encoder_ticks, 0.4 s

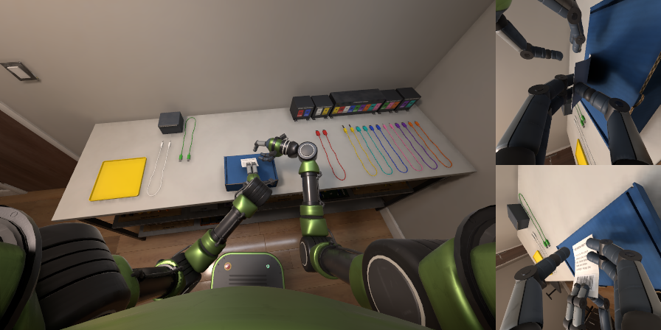R joints 1 6 102 71 -68 114, 589 -52 945, 30 57 -76, -36 -67 -64, 24, tips 0 -21 145, 12 20 147, -12 20 147. L joints -45 -2 115 -22 -93 46, 511 -14 941, 93 9 -37, -36 -4 -93, 0, tips 0 2 142, 12 -7 148, -12 -7 147. Torso joints 628. Base. Head 0 58. Camera 102 -1 1619, 53 0 -85, 0 -100 0
2056,2116,3209,2854,1278,3348,24,0,-21,145,12,20,147,-12,20,147,1532,2021,3354,1801,990,2570,0,0,2,142,12,-7,148,-12,-7,147,628,0,0,2048,2048,2708

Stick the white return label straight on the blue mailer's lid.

1993,2106,3172,2848,1353,3321,25,0,-22,145,12,20,147,-12,20,147,1537,2016,3328,1841,983,2578,0,0,-4,140,12,18,132,-12,18,131,628,0,0,2048,2050,2707
